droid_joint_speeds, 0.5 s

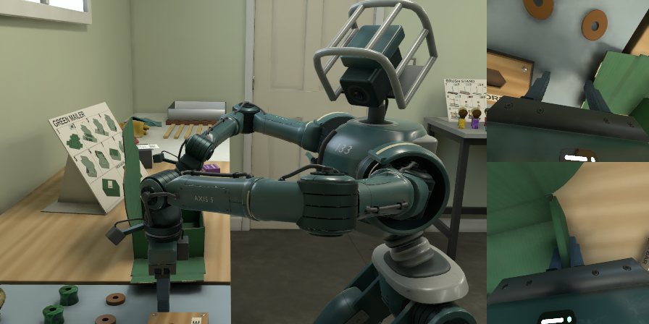R joints 101 44 -104 109 70 -71 69, 528 -172 23, 46 0 -89, 1 -100 1, 9. L joints 105 48 -108 90 103 -81 40, 508 255 20, 1 -7 -100, 1 -100 7, 66. Torso joints 271. Base. Camera 462 1113 481, -11 -97 -23, -99 11 2

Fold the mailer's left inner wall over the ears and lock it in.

[0.00, 0.00, 0.00, 0.00, 0.01, 0.00, 0.00, 1.00, 0.08, -0.05, 0.06, -0.03, 0.22, 0.02, 0.01, 0.39, -0.003, 0.000, 0.000, 0.000]
